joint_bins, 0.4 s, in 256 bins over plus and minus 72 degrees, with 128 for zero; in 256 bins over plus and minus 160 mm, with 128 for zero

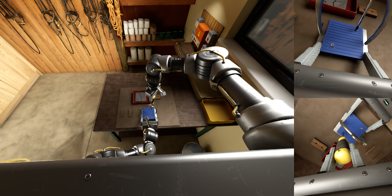R joints 83 5 -106 75 -72 -2 109, 540 -61 206, 0 0 -100, -79 61 0, 32. L joints 12 -6 -79 63 61 -39 -153, 458 -33 33, 82 0 -57, 0 -100 1, 101. Torso joints 933. Base. Head -2 55. Camera 122 -3 818, 57 -2 -82, -4 -100 0

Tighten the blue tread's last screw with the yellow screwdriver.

130 128 128 130 128 129 171 1 128 128 128 128 128 128 128 212 129 128 128 128 128 128
